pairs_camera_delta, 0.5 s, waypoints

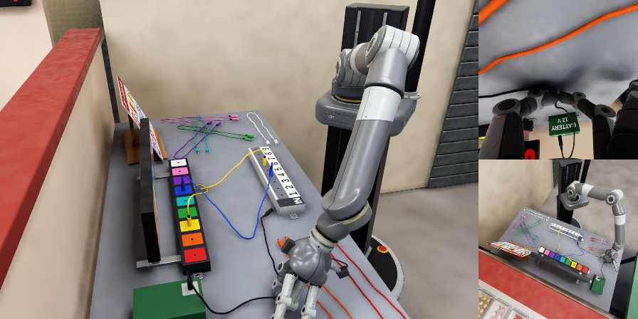R 88 326 911, -49 82 31, 0 35 -94, 0, tips 0 -13 159, 30 125 157, 0 9 162, -30 125 157. Base. Camera 1535, -1 -88 -48

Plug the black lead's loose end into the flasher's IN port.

position x=-9 y=+17 z=-40 rotation rx=+0.1 ry=-2.6 rz=-1.4 thumb thumb_x=+0 thumb_y=+10 thumb_z=-6 index index_x=+0 index_y=-12 index_z=+9 middle middle_x=+0 middle_y=-16 middle_z=-10 ring ring_x=+0 ring_y=-12 ring_z=+10
